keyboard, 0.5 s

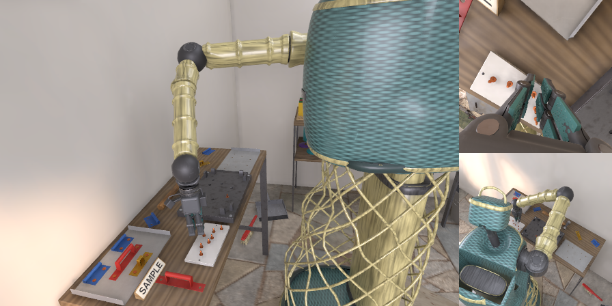R -161 614 749, 1 100 0, -7 0 100, 15. Base. Camera 664, -3 41 91, 100 8 0

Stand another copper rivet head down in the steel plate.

> d1 f13 w1
